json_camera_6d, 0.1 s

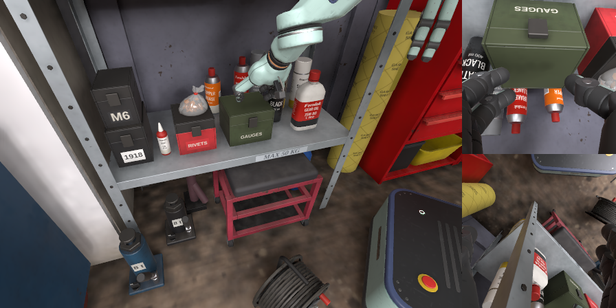R 499 -295 616, 1 76 65, -48 57 -66, 152, tips 0 -92 177, 15 90 178, -15 90 178. L 70 -187 729, -24 23 94, -91 27 -30, 67, tips 0 45 177, 15 -47 179, -15 -43 178. Camera 523, -1 -76 -65
{"right": {"position": [0.499, -0.295, 0.616], "rotation": [0.876, 0.308, -0.370, -0.481, 0.574, -0.662], "gripper": 0.152, "thumb": [0.000, -0.092, 0.177], "index": [0.015, 0.090, 0.178], "middle": [-0.015, 0.090, 0.178]}, "left": {"position": [0.070, -0.187, 0.729], "rotation": [0.325, 0.935, -0.144, -0.914, 0.271, -0.302], "gripper": 0.067, "thumb": [0.000, 0.045, 0.177], "index": [0.015, -0.047, 0.179], "middle": [-0.015, -0.043, 0.178]}}

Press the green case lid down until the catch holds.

{"right": {"position": [0.499, -0.295, 0.616], "rotation": [0.876, 0.309, -0.370, -0.482, 0.574, -0.662], "gripper": 0.152, "thumb": [0.000, -0.092, 0.177], "index": [0.015, 0.090, 0.178], "middle": [-0.015, 0.090, 0.178]}, "left": {"position": [0.081, -0.183, 0.685], "rotation": [0.324, 0.934, -0.147, -0.915, 0.270, -0.301], "gripper": 0.085, "thumb": [0.000, 0.056, 0.177], "index": [0.015, -0.055, 0.178], "middle": [-0.015, -0.054, 0.178]}}
